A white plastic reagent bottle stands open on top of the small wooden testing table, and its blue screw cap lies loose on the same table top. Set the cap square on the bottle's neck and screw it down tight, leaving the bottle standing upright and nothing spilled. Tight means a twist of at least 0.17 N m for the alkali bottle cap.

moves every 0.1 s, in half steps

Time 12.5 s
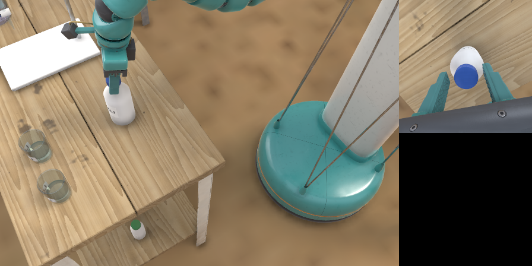C559 R453680394485599497479500598051e512633418

R504496500505498474495
R504496500503498478500e443438531
R506500500502500484500
R506498504
hold
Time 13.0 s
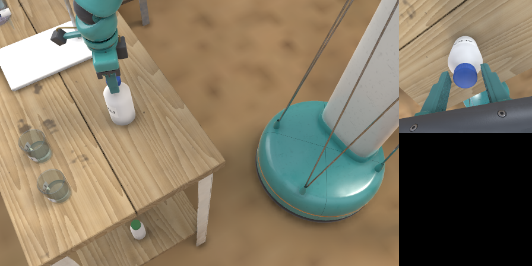C559 R454680394500600500479500598046e500621423

hold
R502498498500500500460
R502498498500500500460
R502498500500500500490
R502498500500500500490
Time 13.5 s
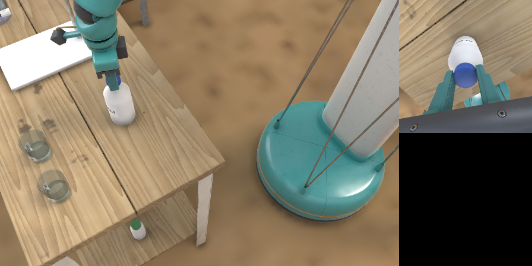C559 R454680394500600500479500598032e500621423

R502498500500500500490
hold
hold
hold
hold
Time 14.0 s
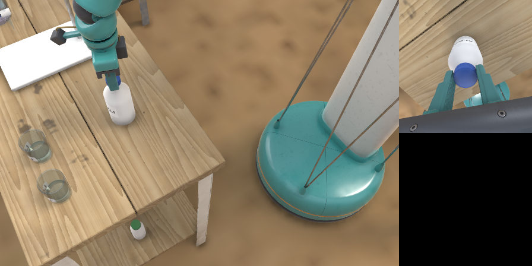C559 R454680394500600500479500598032e500621423

R504500498500504500500
R504506498500512500500
R504512500500530500500
R502516500500552500500
R502520500500570500500
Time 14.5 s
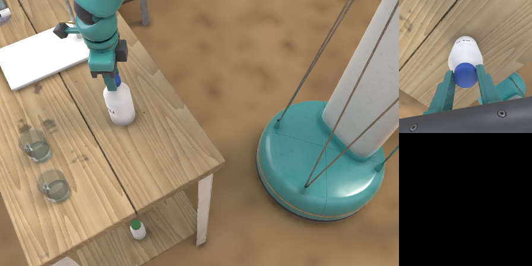C559 R454680394500600500507500600032e500622422

R502524500500582500500
R502524500500586500500
R502526500500586500500
R502526500500586500500
R502526500500586500500
